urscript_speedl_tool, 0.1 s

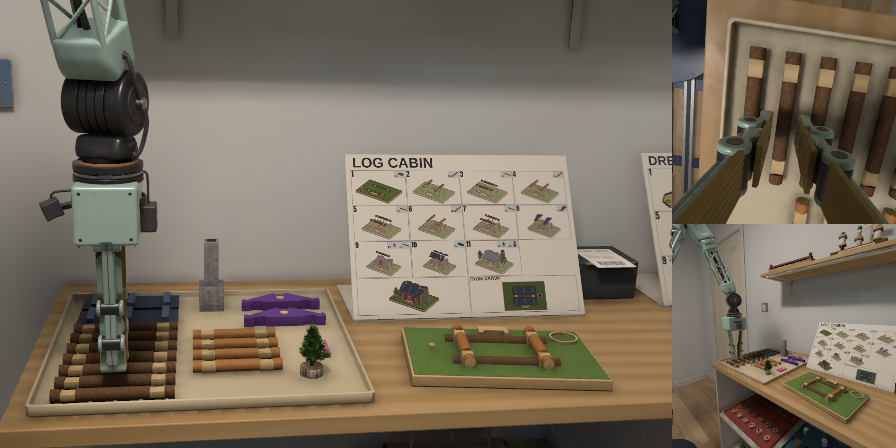R -289 473 1103, 0 100 0, -16 0 99, 26. Base. Camera 1355, 1 25 97, 100 -3 0

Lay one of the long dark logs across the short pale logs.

speedl(in_tool([0.002, 0.001, 0.088, 0.00, 0.00, 0.00]), a=5)
rq_move(217)
set_base([0.000, 0.000, 0.00])
